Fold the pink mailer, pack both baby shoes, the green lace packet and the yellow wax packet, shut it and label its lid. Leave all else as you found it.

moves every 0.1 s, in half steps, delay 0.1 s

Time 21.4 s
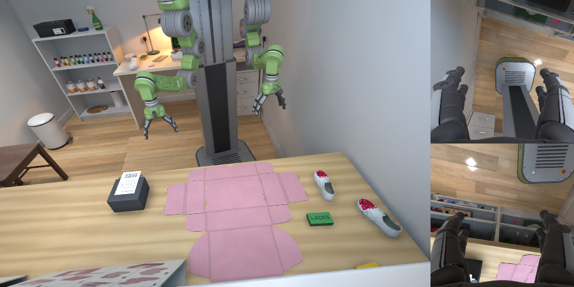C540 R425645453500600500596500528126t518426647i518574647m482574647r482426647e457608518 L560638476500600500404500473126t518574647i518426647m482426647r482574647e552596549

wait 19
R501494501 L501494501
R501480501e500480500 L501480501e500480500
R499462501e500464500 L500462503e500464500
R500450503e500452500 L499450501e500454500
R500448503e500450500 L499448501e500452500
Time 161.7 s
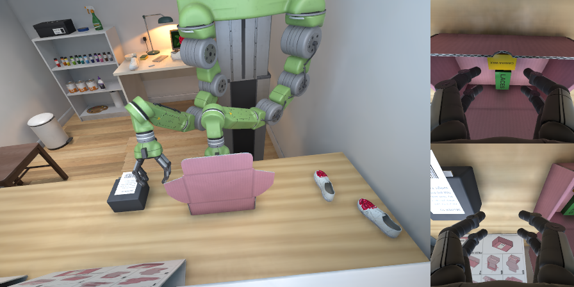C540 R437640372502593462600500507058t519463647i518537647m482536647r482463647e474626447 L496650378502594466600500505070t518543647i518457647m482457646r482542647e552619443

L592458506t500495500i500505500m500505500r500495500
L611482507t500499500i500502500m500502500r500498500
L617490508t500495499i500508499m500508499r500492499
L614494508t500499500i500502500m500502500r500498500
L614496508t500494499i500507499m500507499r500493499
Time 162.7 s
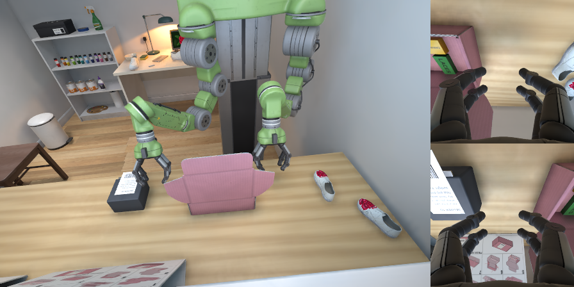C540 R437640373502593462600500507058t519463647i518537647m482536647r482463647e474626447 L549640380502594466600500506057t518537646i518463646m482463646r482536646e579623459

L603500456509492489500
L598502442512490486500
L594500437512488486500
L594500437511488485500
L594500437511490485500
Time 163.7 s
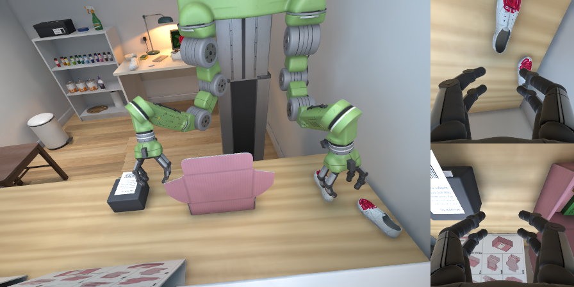C540 R437640372502593462600500507058t519463647i518537647m482536647r482463647e474626447 L599641351526596489595477520058t518537646i518463646m482463647r482536646e584613426

L593504438511490485500
Re499502499 L582518445509490486500e523472436
L568536455506492489500
L541548474
L516550491499500496500
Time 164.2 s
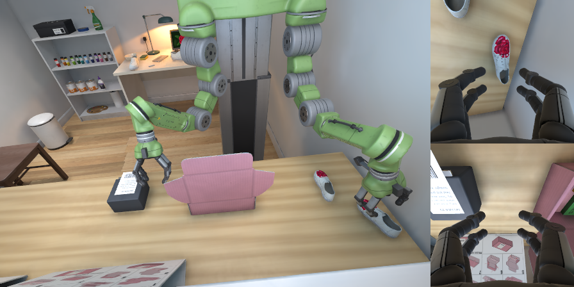C540 R437640372502593462600500507058t519463647i518537647m482536647r482463647e474626447 L620646337536593501590465525058t518537646i518463646m482463647r482536646e589608411

L503532500
hold
L499500501
hold
hold
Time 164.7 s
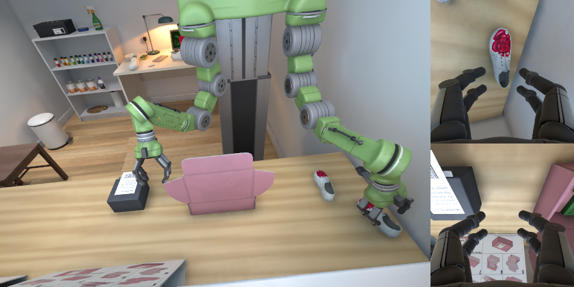C540 R437640373502593462600500507058t519463647i518537647m482536647r482463647e474626447 L620652337537593500590464525058t518537646i518463646m482463647r482536646e589610412

hold
L511528503t500495500i500505500m500505500r500495500
L521556505
L524566506t500495500i500505500m500505500
L521550503i500504500m500504500r500497500
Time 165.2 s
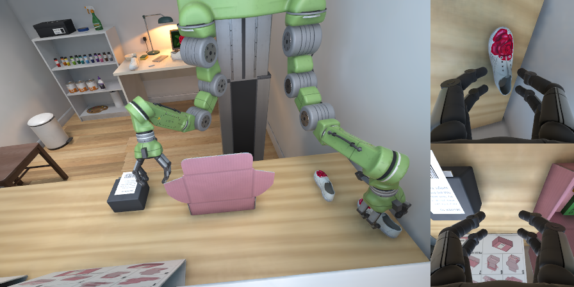C540 R437640372502593462600500507058t519463647i518537647m482536647r482463647e474626447 L624661337537593500590464525049t518532646i518467646m482467647r482532646e590613413

L513528502t500494499i500509499m500510498r500491499
L504508502t500498500i500503500m500503500r500497500
Lt500501500i500499500m500499500r500501500
Li500497501r500504501
hold
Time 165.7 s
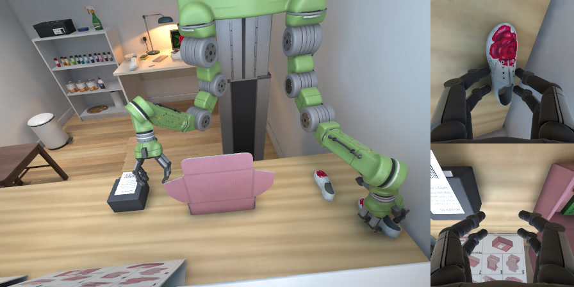C540 R437640373502593462600500507058t519463647i518537647m482536647r482463647e474626447 L625665337537593500590464525044t518531646i518470646m482470646r482530646e591614413

Lt500498500i500503500m500503500r500497500
L501500501t500496500i500506500m500505500r500495500
L501502501
Lt500496500i500506500m500505500r500495500
Lt500501500i500500499m500505500r500500499
hold
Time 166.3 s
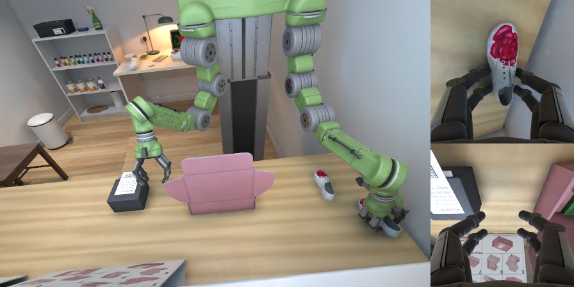C540 R437640373502593462600500507058t519463647i518537647m482536647r482463647e474626447 L625665337537593500590464525039t518528646i518473647m482475646r482527647e591614413

Lm500505500
Lm500504500
Lm500505500r500501500
Lt500495499i500506499m500506498r500493499
Lt500490498i500514497m500513495r500485497
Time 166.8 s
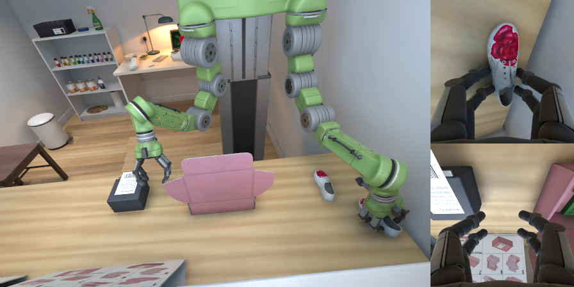C540 R437640372502593462600500507058t519463647i518537647m482536647r482463647e474626447 L625665337537593500590464525041t518529646i518473646m482480647r482529646e591614413

Lt500486496i500520494m500519492r500479494
hold
Li500516495
L500498503m500518492r500484495
L500478503
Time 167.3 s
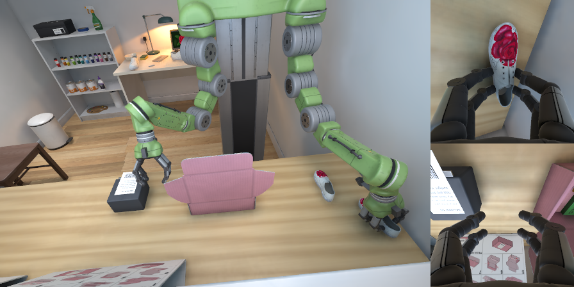C540 R437640372502593462600500507058t519463647i518537647m482536647r482463647e474626447 L625665337537593500590464525031t518525645i518478645m482482646r482524645e591614413

L500452503
L499420501
L493404507499502501500
L472408520500504503500
L449426535501508507500
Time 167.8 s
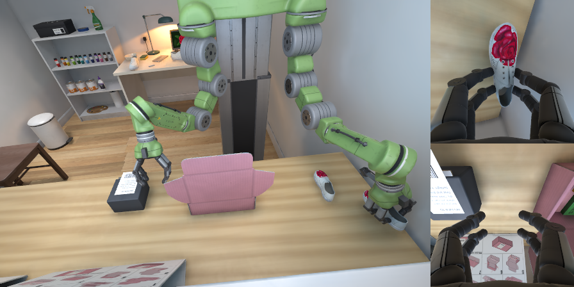C540 R437640372502593462600500507058t519463647i518537647m482536647r482463647e474626447 L624649338537593498590465524030t518525645i518478645m482483646r482524645e590609414

L427452547500510508500
L415476555501512510500
L409492560501512510500
L409494560501512510500
L409496560501514510500
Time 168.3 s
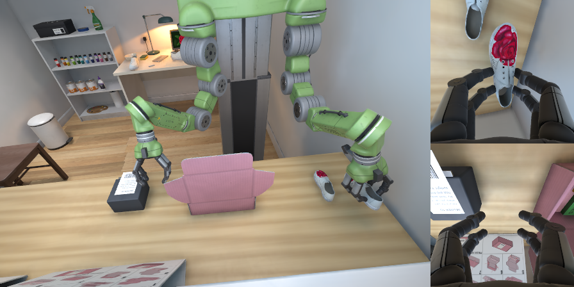C540 R437640373502593462600500507058t519463647i518537647m482536647r482463647e474626447 L604640350530595494595471516030t518525645i518478645m482483646r482524645e583609427

L409496560502514511500
L407498562502512511500
L407498562501512513500
L409498560501512513500
L409496560501514510500
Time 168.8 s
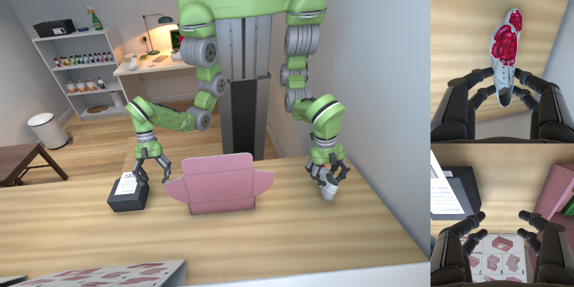C540 R437640372502593462600500507058t519463647i518537647m482536647r482463647e474626447 L580639365520597491598480504030t518525645i518478645m482483646r482524645e579607443

L409498560501514510500e491502543
L410498559501512513500e492508536
L421498552502510511500
L432496545502510509500
L459500529
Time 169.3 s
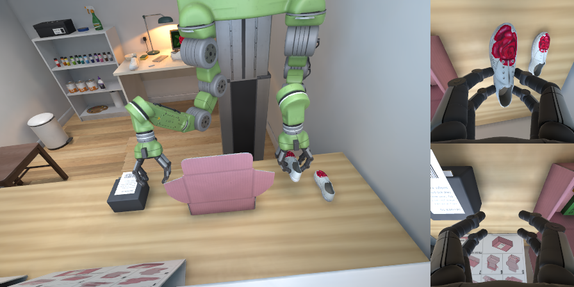C540 R437640372502593462600500507058t519463647i518537647m482536647r482463647e474626446 L558638379512599489599488494030t518525645i518478645m482483646r482524645e577607452

L484500512500502503500
hold
hold
L503498503501500501500
L503498503
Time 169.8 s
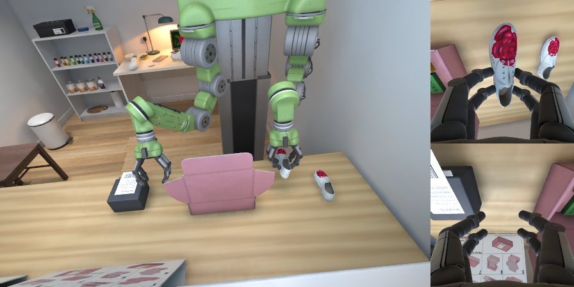C540 R437640372502593462600500507058t519463647i518537647m482536647r482463647e474626446 L555638381510599489599489492030t518525645i518478645m482483646r482524645e577607453

L482500498500500497500
L445500487499500493500
L416500478499500490500
L402500475498500489500
L399500475498500489500
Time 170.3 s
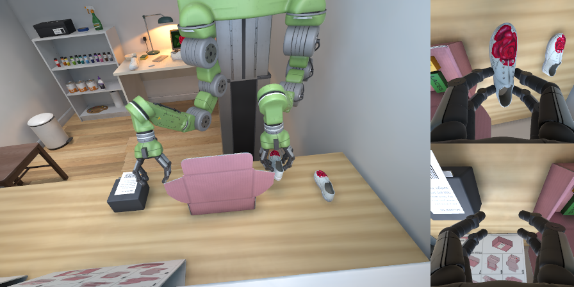C540 R437640372502593462600500507058t519463647i518537647m482536647r482463647e474626446 L543638378515598489598484492030t518525645i518478645m482483646r482524645e569604445

L398500476498502489500
L398500476498502489500
L398500476498500489500e422466452
Re500500500 L413518478498500491500e434468462
L440552484497500494500e456498478
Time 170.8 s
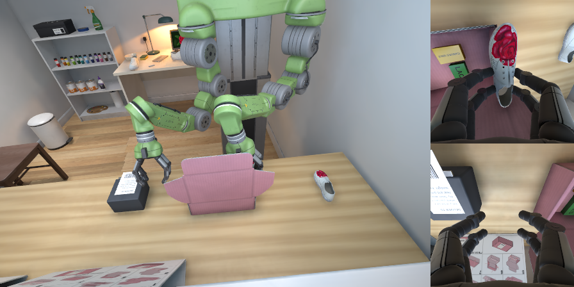C540 R437640372502593462600500507058t519463647i518537647m482536647r482463647e474626447 L517639371527596488596473492030t518525645i518478645m482483646r482524645e550596433

L471580491
L490590495
L500580497
L503564500
L501542499
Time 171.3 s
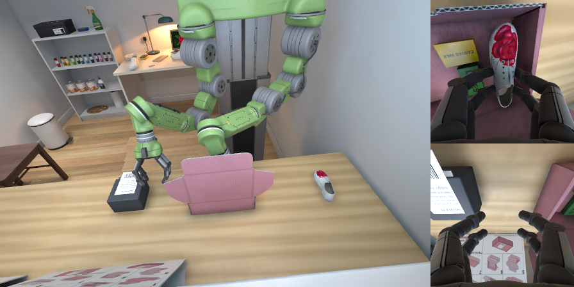C540 R437640372502593462600500507058t519463647i518537647m482536647r482463647e474627446 L511658369529595488595470492030t518525645i518478645m482483646r482524645e547604431

L502522496
L503506495t500495499i500507498m500509497r500492498
Lt500499500i500501500m500501500r500499500
Lt500501500i500499500m500499500r500501500
Lt500502500i500498500m500499500r500501500
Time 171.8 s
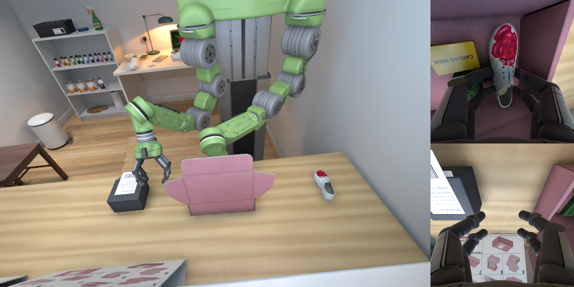C540 R437640372502593462600500507058t519463647i518537647m482536647r482463647e474627446 L511663368528595488595471492032t518526646i518477646m482481646r482525645e548605431

Lt500502500i500498500m500499500r500502500
Lt500502500i500498500m500498500r500502500
Lt500504500i500494500m500491499r500505500
Li500494501m500489500r500505501
Lt500502501i500495501r500503501
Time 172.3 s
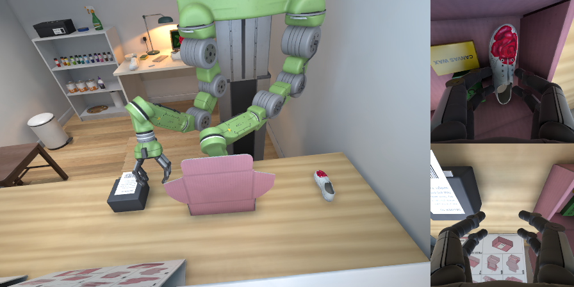C540 R437640372502593462600500507058t519463647i518537647m482536647r482463647e474627446 L511663368528595488595471492041t518530646i518473646m482475646r482529646e548605431

Lt500501501i500496501
Lr500501500
L501500501i500497500
Li500497500m500498500
Li500497500
Li500497500
R501496501 L501498501m500498501
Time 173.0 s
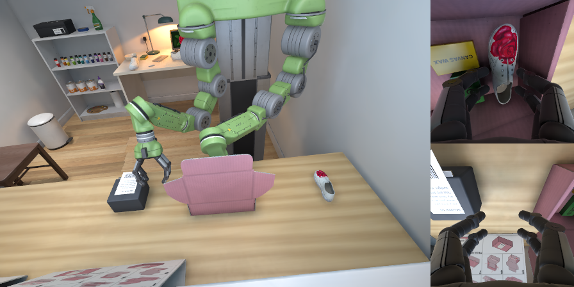C540 R437640372502593462600500507058t519463647i518537647m482536647r482463647e474627446 L511662368528595488595471492047t518532647i518469646m482468646r482532646e548605431

R501486501e501484501 L501488501e499492499
R501474501e501472501 L501476501i500498501e499478499
R503462503e501462501 L501462501i500500501m500501500e499462499
R503454503e500456500 L503454503i500501500e500454500
R503444503e499448499 L501444501e500448500
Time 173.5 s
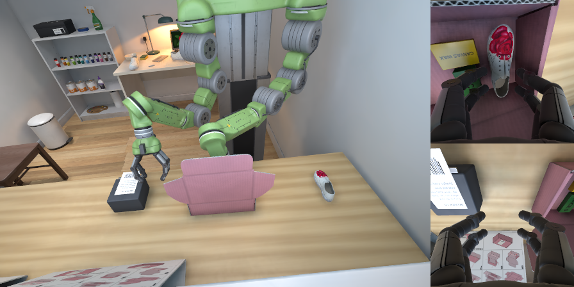C540 R437633372502593462600500507058t519463647i518537647m482536647r482463647e474619447 L511656368528595488595471492049t518532647i518467647m482467647r482532646e548599431

R501438501e497444497 L501440501e499446499
R501442501e497446497 L501442501i500501500e499448499
R501450501e499452499 L503450503e500450500
R503450503e500452500 L501450501e500452500
R503450503e500452500 L501452501e499452499
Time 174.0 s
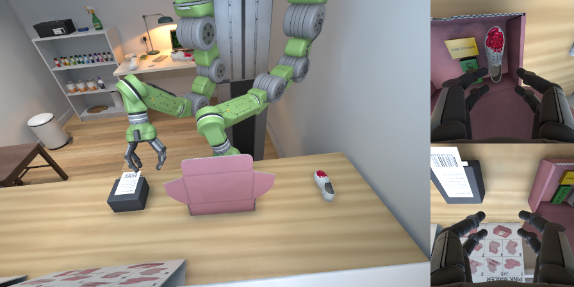C540 R437619372502593462600500507058t519463647i518537647m482536647r482463647e474606446 L511642368528595488595471492048t518532647i518468647m482468647r482532646e548586431

R501452501e499454499 L501452501e499452499
R501454501e499456499 L503456503e500454500
R501452501e499454499 L501452501e500454500
R503450503e500452500 L501450501e499454499
R503452503e500454500 L501452501e499454499
